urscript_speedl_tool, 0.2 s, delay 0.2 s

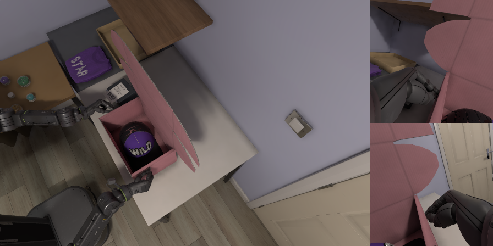R -157 1019 232, 23 47 85, 97 -15 -17, 0, tips 12 42 102, 19 45 106, 3 40 105, -11 38 102, -23 40 92. L -344 1021 524, 87 47 -14, -24 15 -96, 0, tips 12 -38 103, 20 -40 105, 5 -42 105, -8 -35 51, -18 -34 47. Base. Camera 1169, 0 91 41, 100 0 0

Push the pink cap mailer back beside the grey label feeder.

speedl(in_tool([-0.003, 0.004, -0.006, 0.00, 0.00, 0.00]), a=5) # right
rq_move(255) # right
set_thumb([0.000, 0.000, 0.000]) # right
set_index([0.000, 0.000, 0.000]) # right
set_middle([0.000, 0.000, 0.000]) # right
set_ring([0.000, 0.000, 0.000]) # right
set_little([0.000, 0.000, 0.000]) # right
speedl(in_tool([-0.003, -0.004, -0.004, 0.00, 0.00, 0.00]), a=5) # left
rq_move(255) # left
set_thumb([0.000, 0.000, 0.000]) # left
set_index([0.000, 0.000, 0.000]) # left
set_middle([0.000, 0.000, 0.000]) # left
set_ring([0.000, 0.000, 0.000]) # left
set_little([0.000, 0.000, 0.000]) # left
set_base([0.000, 0.000, 0.00])
